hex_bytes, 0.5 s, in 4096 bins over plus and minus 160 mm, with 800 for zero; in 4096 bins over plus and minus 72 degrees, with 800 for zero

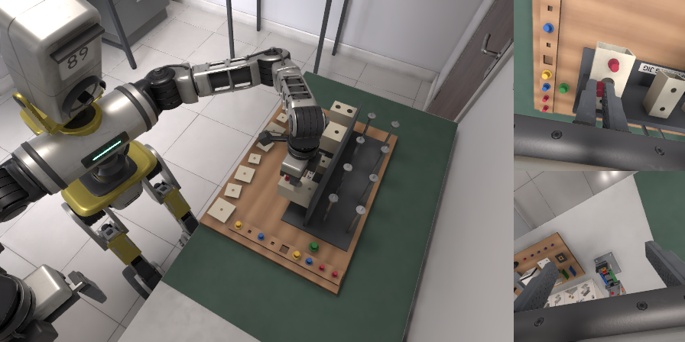R -278 507 66, 0 100 0, 67 0 74, 110. L 99 680 428, 0 100 0, 48 1 88, 9. Base. Camera 877, 0 83 55, 100 0 0

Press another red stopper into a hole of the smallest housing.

80080080080080080000081DD178327FD7F0801FFB800800800
